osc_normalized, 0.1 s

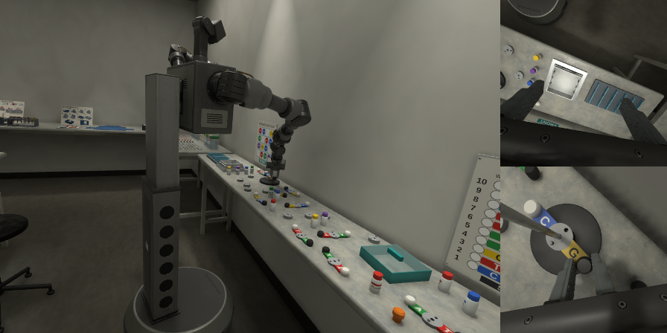R 581 26 61, 29 31 -91, 73 -68 0, 24. L 372 513 402, 0 0 -100, 0 100 0, 110. Base. Camera -413 -1085 467, 57 79 -24, 82 -56 9

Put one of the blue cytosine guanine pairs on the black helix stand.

[0.000, 0.000, -0.011, 0.000, 0.000, 0.000, 0.74, 0.000, 0.000, 0.000, 0.000, 0.000, 0.000, -1.00, 0.000, 0.000, 0.000]
